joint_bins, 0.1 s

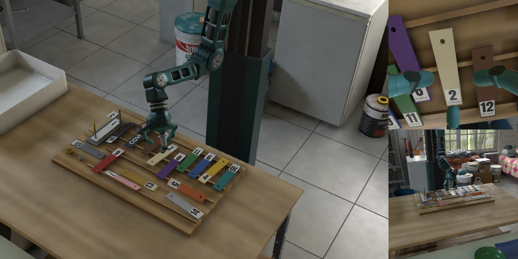R joints 17 5 93 35 -79 119, 445 -49 72, -1 0 -100, -72 -69 0, 55, tips 0 -36 141, 31 18 141, -31 18 141. Torso joints 841. Base. Camera 1652 707 1326, -69 -35 -64, -48 88 3

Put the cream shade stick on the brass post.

123 125 132 118 139 149 90 128 128 128 128 128 128 128 128 128 128 128 128 128
